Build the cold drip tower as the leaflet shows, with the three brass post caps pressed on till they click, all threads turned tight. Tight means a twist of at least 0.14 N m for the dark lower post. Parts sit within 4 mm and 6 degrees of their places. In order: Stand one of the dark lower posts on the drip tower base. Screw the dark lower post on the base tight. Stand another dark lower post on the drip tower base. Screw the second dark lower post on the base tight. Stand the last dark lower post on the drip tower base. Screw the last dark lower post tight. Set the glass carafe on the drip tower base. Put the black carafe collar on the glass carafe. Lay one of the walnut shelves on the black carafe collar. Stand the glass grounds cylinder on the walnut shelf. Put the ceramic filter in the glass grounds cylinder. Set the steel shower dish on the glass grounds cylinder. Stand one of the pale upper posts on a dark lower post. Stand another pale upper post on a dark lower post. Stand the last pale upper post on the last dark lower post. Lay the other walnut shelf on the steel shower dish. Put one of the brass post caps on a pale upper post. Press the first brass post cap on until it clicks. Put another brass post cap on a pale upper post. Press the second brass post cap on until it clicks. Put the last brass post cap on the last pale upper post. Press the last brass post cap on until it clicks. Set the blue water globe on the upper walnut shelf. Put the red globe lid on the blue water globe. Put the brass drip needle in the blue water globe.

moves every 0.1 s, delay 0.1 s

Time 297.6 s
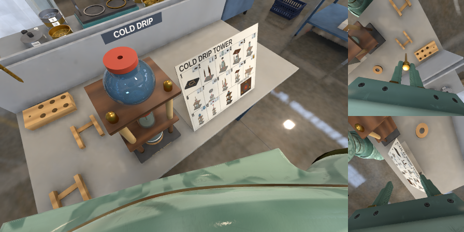C561 R529531351500600499471501596072e587498313 L406538312497600502403496525018e375502250

L556465492
L557466492
L557467491500501498500
L557468491
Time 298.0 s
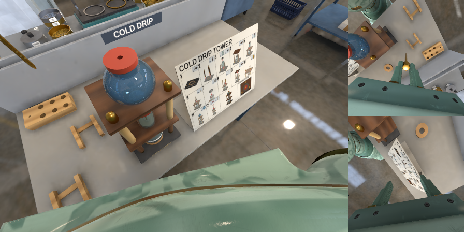C561 R529531351500600499471501596072e587498313 L429524309498600501403497525018e385492257

L558470491
L559471492
L560473491500500498500
L559477491
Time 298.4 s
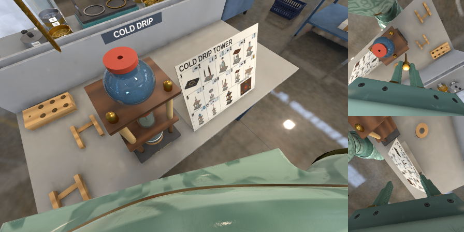C561 R529531351500600499471501596072e587498313 L454511305499600501403498525018e401483265

L553485492
L545493493
L530502496
L516508497
